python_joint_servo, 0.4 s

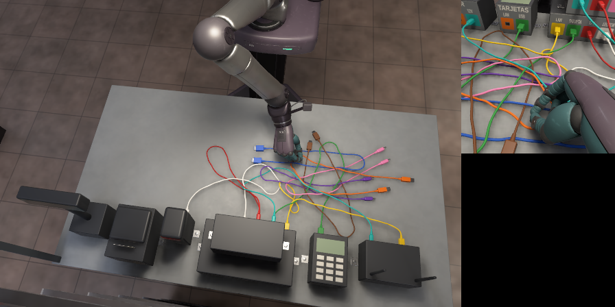R joints 16 69 29 126 -4 -51 9, 446 178 822, 8 54 -84, 99 -15 0, 0, tips 15 43 121, 18 53 123, 7 44 66, -10 42 58, -21 41 53. Torso joints 754. Base. Camera 942 98 1950, -38 -13 -91, -17 98 -7
arm.servo_j([0.272, 1.207, 0.500, 2.194, -0.064, -0.896, 0.158])
arm.gripper.move(0.000)
arm.move_thumb(0.015, 0.043, 0.121)
arm.move_index(0.018, 0.053, 0.123)
arm.move_middle(0.007, 0.044, 0.066)
arm.move_ring(-0.010, 0.042, 0.058)
arm.move_little(-0.021, 0.041, 0.053)
torso.move(0.754)
base.move(0.000, 0.000, 0.000)

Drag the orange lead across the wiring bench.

arm.servo_j([0.387, 1.220, 0.449, 2.198, -0.215, -0.867, 0.181])
arm.move_thumb(0.016, 0.051, 0.117)
arm.move_index(0.019, 0.045, 0.120)
arm.move_middle(0.007, 0.044, 0.063)
arm.move_ring(-0.010, 0.043, 0.056)
arm.move_little(-0.022, 0.042, 0.051)
